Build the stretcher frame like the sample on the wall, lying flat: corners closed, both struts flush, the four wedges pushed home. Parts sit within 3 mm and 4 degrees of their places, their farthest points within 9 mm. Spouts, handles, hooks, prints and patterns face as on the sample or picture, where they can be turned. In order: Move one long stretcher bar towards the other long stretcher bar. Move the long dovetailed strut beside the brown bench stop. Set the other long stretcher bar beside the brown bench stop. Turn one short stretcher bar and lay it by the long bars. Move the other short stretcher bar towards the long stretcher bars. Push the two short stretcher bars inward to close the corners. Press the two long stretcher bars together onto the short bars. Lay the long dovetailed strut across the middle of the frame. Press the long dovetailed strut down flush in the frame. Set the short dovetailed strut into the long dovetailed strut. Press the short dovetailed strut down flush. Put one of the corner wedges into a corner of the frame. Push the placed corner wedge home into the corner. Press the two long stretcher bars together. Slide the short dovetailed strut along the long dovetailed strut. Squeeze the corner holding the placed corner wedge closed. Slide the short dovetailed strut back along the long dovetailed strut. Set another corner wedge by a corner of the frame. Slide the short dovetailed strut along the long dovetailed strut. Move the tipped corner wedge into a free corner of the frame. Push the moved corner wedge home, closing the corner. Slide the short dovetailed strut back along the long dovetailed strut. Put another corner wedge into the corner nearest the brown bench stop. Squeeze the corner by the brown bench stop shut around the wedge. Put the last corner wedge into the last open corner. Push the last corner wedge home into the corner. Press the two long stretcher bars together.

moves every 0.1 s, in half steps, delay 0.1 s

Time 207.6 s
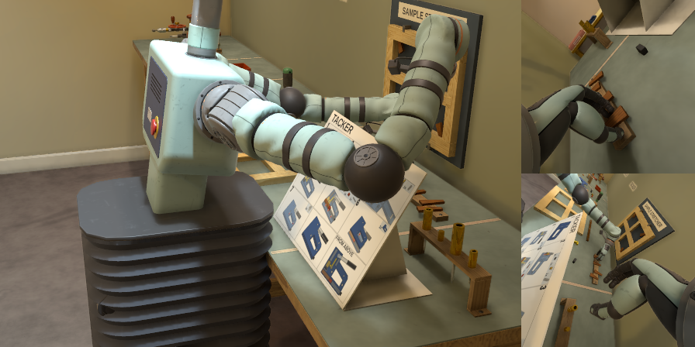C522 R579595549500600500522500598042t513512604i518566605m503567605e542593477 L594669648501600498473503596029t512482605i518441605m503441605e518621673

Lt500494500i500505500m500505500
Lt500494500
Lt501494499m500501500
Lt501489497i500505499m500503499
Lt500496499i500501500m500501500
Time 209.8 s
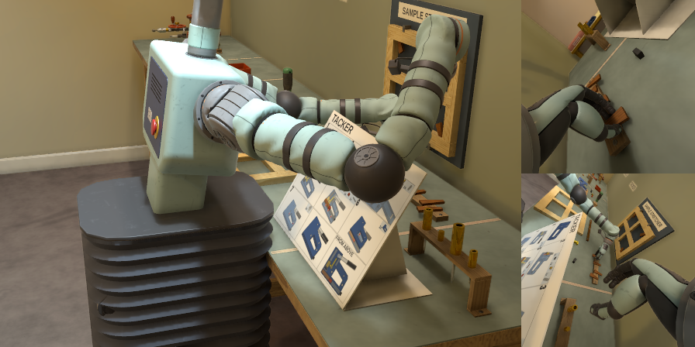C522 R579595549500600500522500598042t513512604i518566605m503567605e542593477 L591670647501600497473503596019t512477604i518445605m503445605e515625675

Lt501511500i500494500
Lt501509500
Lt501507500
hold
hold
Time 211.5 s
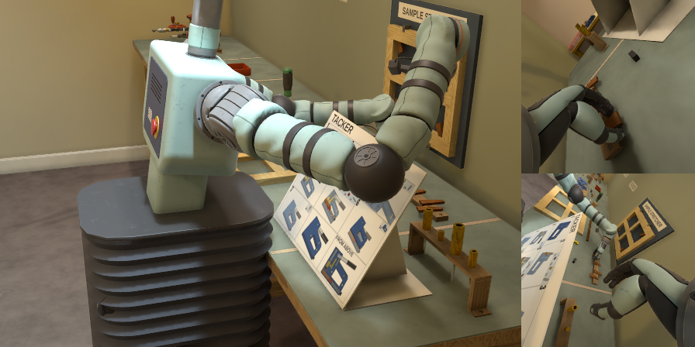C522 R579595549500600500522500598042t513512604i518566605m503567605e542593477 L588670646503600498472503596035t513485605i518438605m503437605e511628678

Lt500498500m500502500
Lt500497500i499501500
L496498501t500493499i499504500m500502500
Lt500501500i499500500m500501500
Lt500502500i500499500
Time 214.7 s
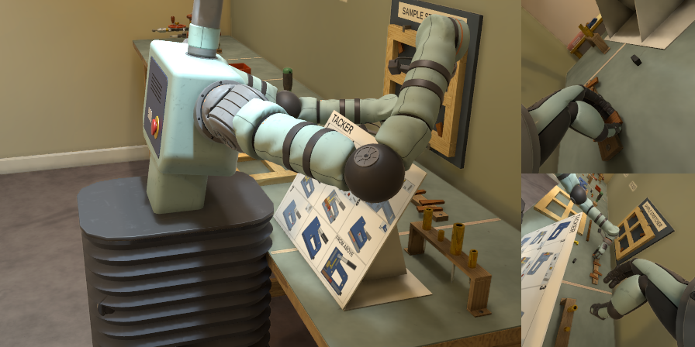C522 R579595549500600500522500598042t513512604i518566605m503567605e542593477 L588670646494600496472503596016t513475604i517446605m503447605e515625675

L498474500
L498460502
L496450501
L496454501t501480493
L498464500
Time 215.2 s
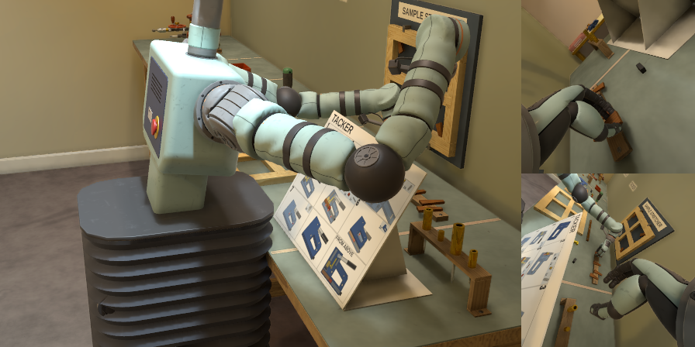C522 R579595549500600500522500598042t513512604i518566605m503567605e542593477 L588661646494600496472502596016t513475604i517446605m503447605e515622677

L498480502
L498492502
hold
hold
L496496501 B499502500
B497506500
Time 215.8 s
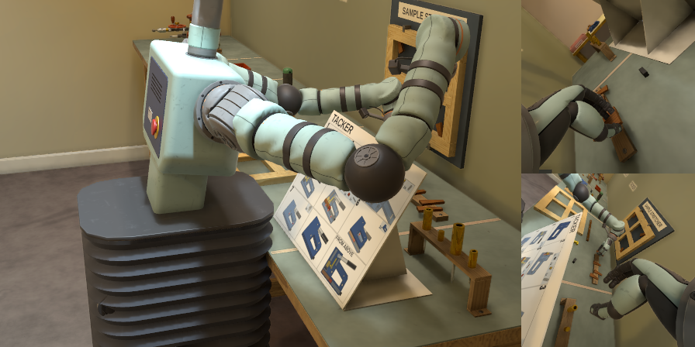C522 R579595549500600500522500598042t513512604i518566605m503567605e542593477 L589658646494600496472502596016t513475604i517446605m503447605e515621678

B493513500
B489520500
B486527500
B483533500
B480539500
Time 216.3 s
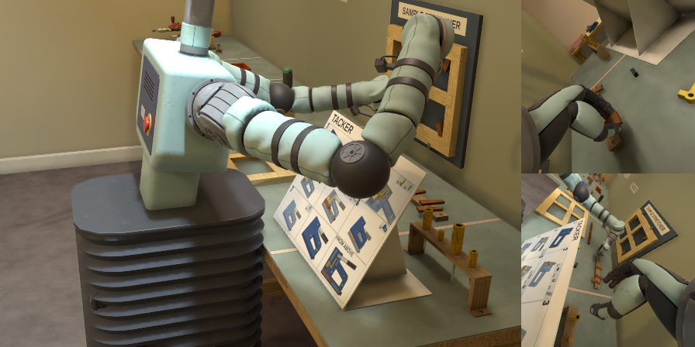C522 R572595555500600500522500598042t513512604i518566605m503567605e535593484 L582658653494600496472502596016t513475604i517446605m503447605e508621686

B477544500
B474548500
B472553499
B471556499
B470559500
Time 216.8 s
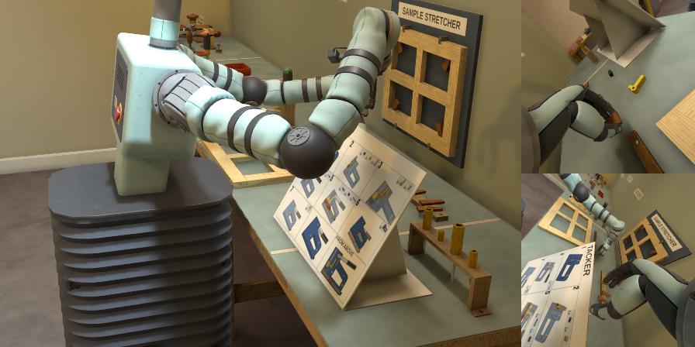C522 R552595575500600500522500598042t513512604i518566605m503567605e515593504 L562658672494600496472502596016t513475604i517446605m503447605e488621705

B468561500
B468562500
B468561500
B468561500
B468560500
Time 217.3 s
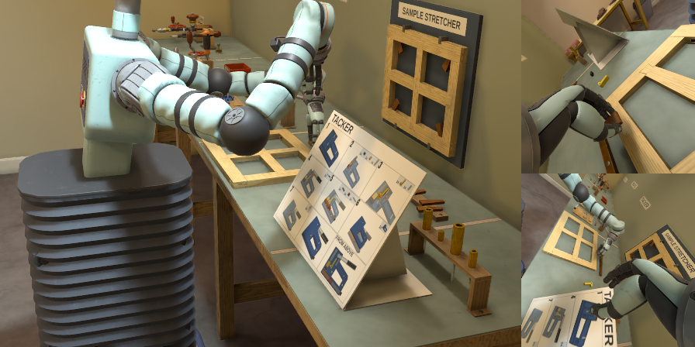C522 R528595600500600500522500598042t513512604i518566605m503567605e488593531 L538658697494600496472503596016t513475604i517446605m503447605e462621732

B469558500
B471555500
B473552500
B475548500
B478543500
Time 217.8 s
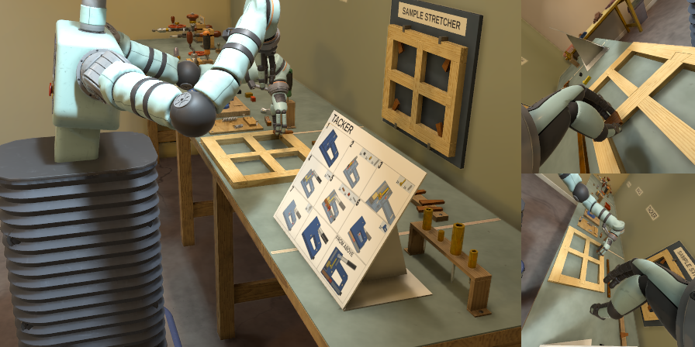C522 R500595628500600500522500598042t513512604i518566605m503567605e463593556 L509657725494600495472503596016t513475604i517446605m503447605e437621757

B481537500
B484531499
B487525499
B490518500
B493512500
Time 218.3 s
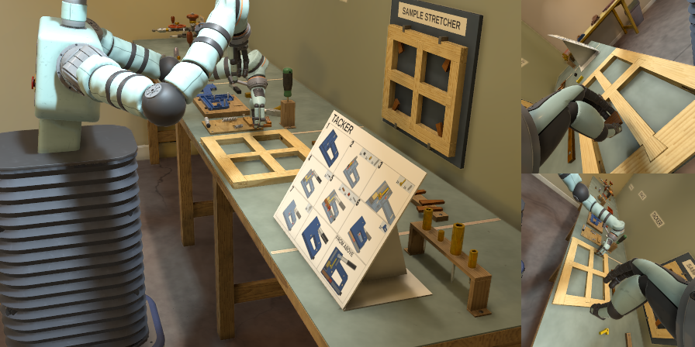C522 R484595643500600500522500598042t513512604i518566605m503567605e447593572 L494658740494600495473503596016t513475604i517446605m503447605e422621773

hold
hold
hold
hold
hold
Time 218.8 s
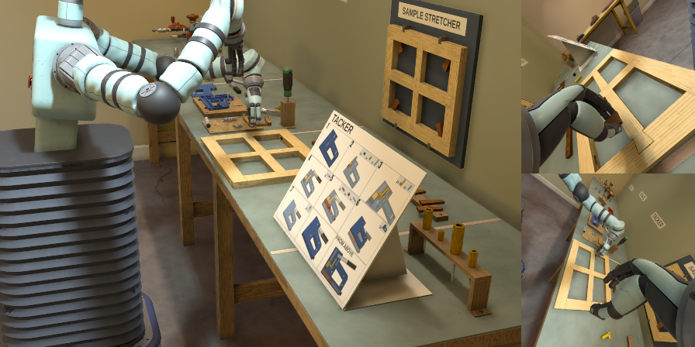C522 R482595645500600500522500598042t513512604i518566605m503567605e445594574 L492658743494600496473503596016t513475604i517446605m503447605e419621775

hold
hold
hold
hold
R496510514500498500500t500501500i500499500m500499500 L502500498500494500500
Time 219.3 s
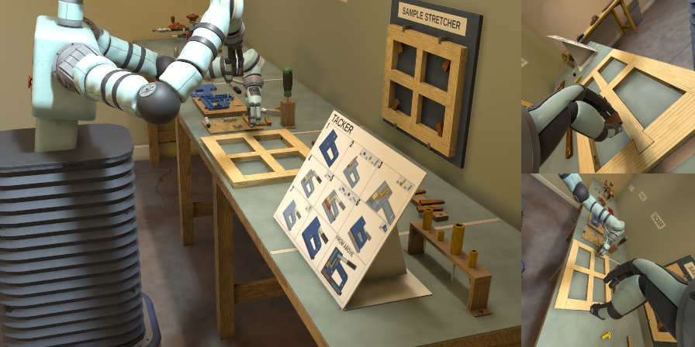C522 R482595645500600500522500598042t513512604i518566605m503567605e445593574 L492658742494600496473503596016t513475604i517446605m503447605e419621775

R494524529500496500500t500503500i500497500m500498500 L508502499500486498500
R491540545500496500500t500504500m501499500 L514504498500476498500
R490554557500494500500t501512498i500493499m501497500 L519506495500470498500
R490562565500492500500t500503500i500497500m500496500 L521508493500468498500
R490564569500492498500t500504500i500496500m500498500e525562550 L523508493501466496500
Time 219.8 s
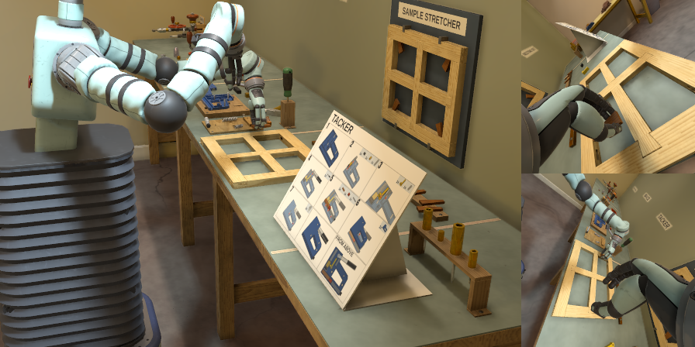C522 R481604654499600500518500598034t513517604i518563605m504565605e448600578 L496659741495600495457502590016t513475604i517446605m503447605e418622775

R490564569500492498500t500511497i500491498m500495499e522564554 L523510493501464496500
R488566569500492500500t499503500i500496500m500496500e516560555 L522508491500464498500
R488566567500492500500e512560556 L522508491500466498500
R490564567502490498500t500499502i500499501m500497501 L519508493501470496500
R490566567502490498500t500501501m500496501 L515506496500478498500
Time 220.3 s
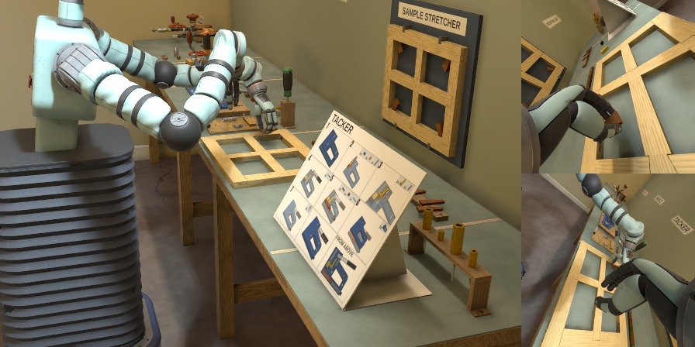C522 R479624673499600499511501599021t513524604i518556605m504559605e454616592 L503662739499600495430503571016t513475604i517446605m503447605e417625773

R490566569500492498500t500503500i500496500m500496500 L510500498500484498500
R490566569500494500500t500503500i500496500m500495500
R488564567500492500500t500504499i500498499m500498499e489552563 Li500516494
R488564567500492498500t501513496i500492497m500496498
R490566567500492498500t500503500i500496500m500496500
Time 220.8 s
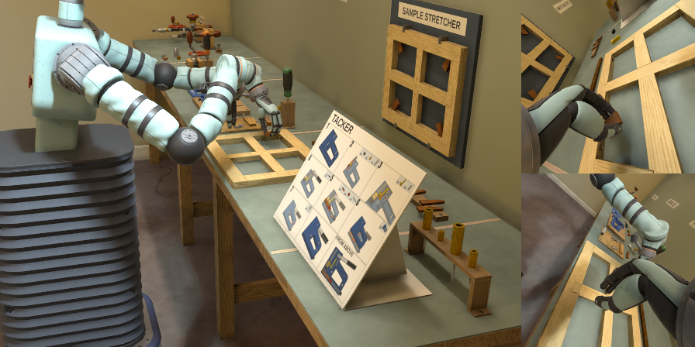C522 R477643692499600500502500600013t513527604i518552605m504553605e453630609 L506664738500600495422503562016t513475604i518446605m503447605e417626772

R491564563500492500500t500501501i500499501
R492556555502494500500t499498502i500500502m500497501
R494542542502496498500t500502501i500497501m500496500
R496526528500496498500t500504500i500495500m500495500
R498510514t500505500i500494500m500495500 Lt503480493i498515494
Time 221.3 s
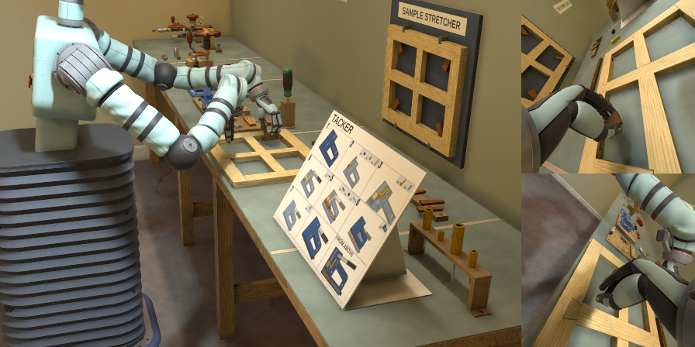C522 R475659708500600500495500600004t513531604i518548606m504548605e449639623 L506664738500600495422503562016t512476604i519447605m503447605e417626772

Rt500504500m500495500
Rt501507498i499494498m500498499
R498498498t502516493i499488495m500495497
Rt502519492i498486494m500495497
Rt501509497i499493497m500498499
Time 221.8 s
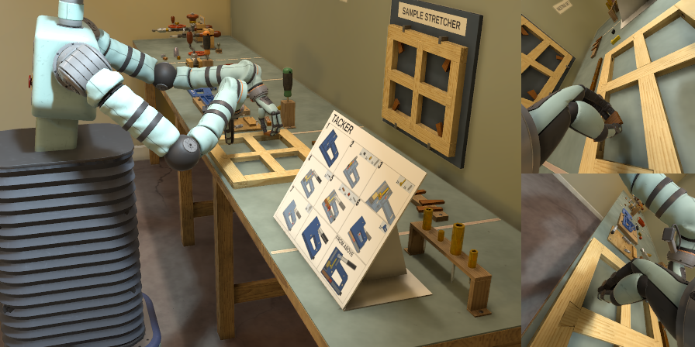C522 R475661710500600500494500600000t512537604i518543605m504543604e449640625 L506664738500600495422503562016t513476604i517447605m503447605e417626772

Rt501501500i497498500m500500501
L498498498502498500500
Rt501501500i499499500
L498496500500500500500
Rt502501499i501498499
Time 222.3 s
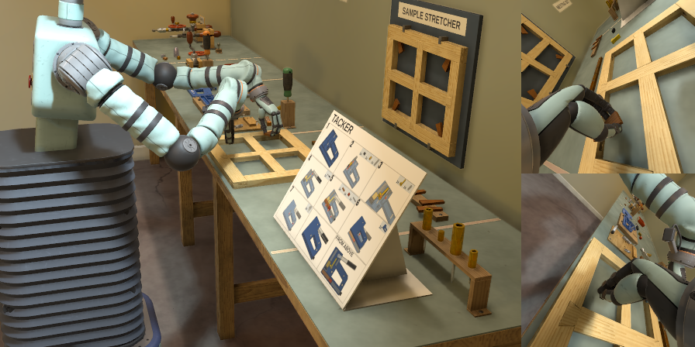C522 R475661710500600500494500600000t510538604i518542605m503543606e449640625 L506664738500600496421503561016t513476604i517447605m503447605e417626772

Rt501500500i500499500
Rt501499499i500501500
hold
Rt501501499i501501500
Rt501502499i501500500
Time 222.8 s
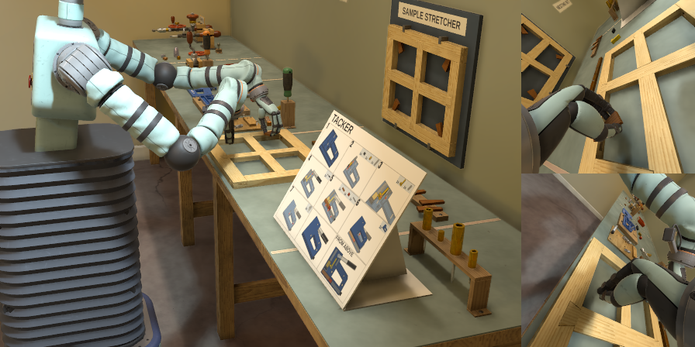C522 R475661710500600500494500600000t510537603i518540605m503543605e449640625 L506664738500600495421503562016t513476604i517447605m503447605e418626772

R500506500i501501500 L496504499
R500522502e487516508 L496516501503500496500
R500532502 L496522501
R500534502 L498522502502500498500
R500528502i501502501 L498520502
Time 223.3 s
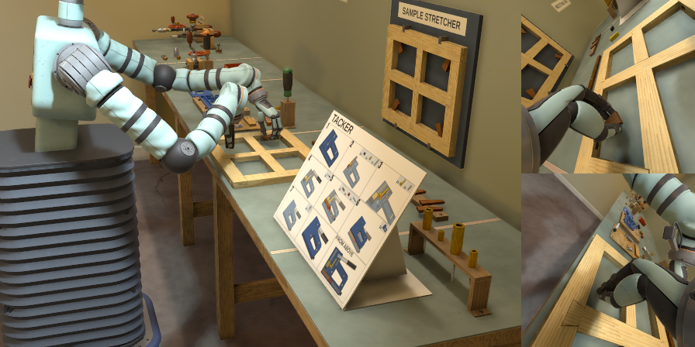C522 R475666710500600500494500600000t510537603i519539604m503543605e447642626 L506667739502600496421503562016t513476604i517447605m503447605e417627772

R498524500t500502499 L496518499
R498516500 L496510499
R498506500 L498502500
hold
hold
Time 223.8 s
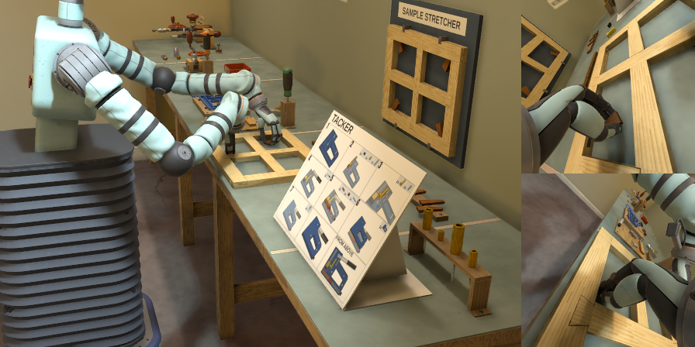C522 R475672711500600500494500600000t511538603i520541605m503543605e444644626 L505672739502600497421503562016t513476604i517447605m503447605e416629771

hold
L499496504
R500496500 L503496508498500500500
L505496509
Ri499500500 L503496505
L502496500
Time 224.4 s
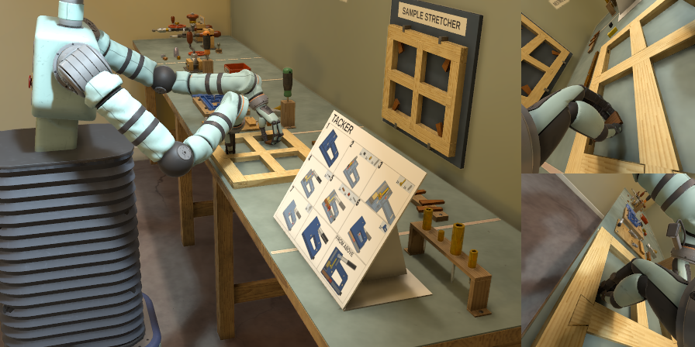C522 R476672711500600500494500600000t511538603i520541605m503543605e445644626 L507672740502600496421504562016t513476604i517447605m503447605e417628770

L502494500
Lm500506498
L500494500
L500494500
L500494500
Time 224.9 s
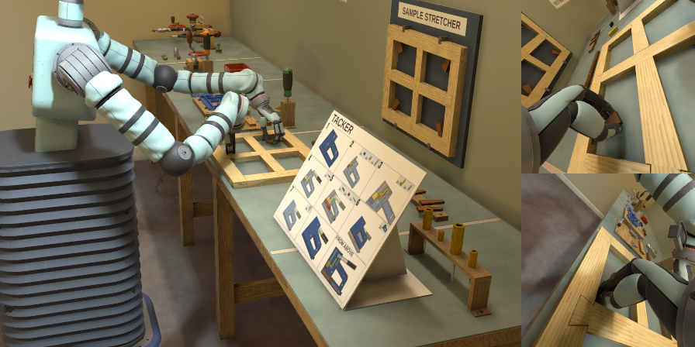C522 R475672711500600500494500600000t511537603i519541605m503543605e445644626 L508672741502600496421504562016t513476604i517447605m503447605e418627770

L500492500
L500492500
L500494500
L500494500
L500496502
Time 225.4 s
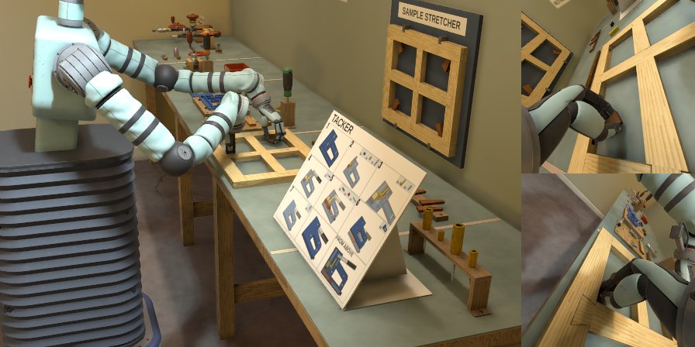C522 R476672711500600500494500600000t511537603i519541605m503543605e445644626 L508671741502600496421504562016t513476604i517447605m503447605e418626769

L497498504
hold
hold
hold
R496496497 L500496502t503474490i500519492m500508497
L503496505t503473489i500520492
